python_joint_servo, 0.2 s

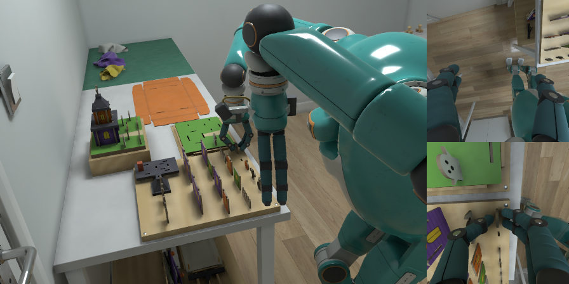R joints 100 80 -89 132 -94 71 61, 371 -221 25, 0 1 -100, -97 -25 0, 13, tips 0 -16 146, 12 14 146, -12 15 147. L joints 92 101 -34 127 -57 107 -32, 329 308 272, 0 0 -100, 0 -100 0, 126, tips 0 75 145, 12 -74 147, -12 -74 147. Torso joints 425. Base. Camera 392 857 631, 4 -88 -48, -100 -1 -7
right.servo_j([1.750, 1.397, -1.555, 2.310, -1.641, 1.241, 1.057])
right.gripper.move(0.013)
right.move_thumb(0.000, -0.016, 0.146)
right.move_index(0.012, 0.014, 0.146)
right.move_middle(-0.012, 0.015, 0.147)
left.servo_j([1.601, 1.758, -0.596, 2.208, -1.000, 1.871, -0.551])
left.gripper.move(0.126)
left.move_thumb(0.000, 0.075, 0.145)
left.move_index(0.012, -0.074, 0.147)
left.move_middle(-0.012, -0.074, 0.147)
torso.move(0.425)
base.move(0.000, 0.000, 0.000)

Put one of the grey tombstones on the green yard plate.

right.servo_j([1.749, 1.397, -1.555, 2.310, -1.644, 1.239, 1.059])
right.gripper.move(0.012)
right.move_thumb(0.000, -0.013, 0.146)
right.move_index(0.012, 0.013, 0.147)
right.move_middle(-0.012, 0.012, 0.147)
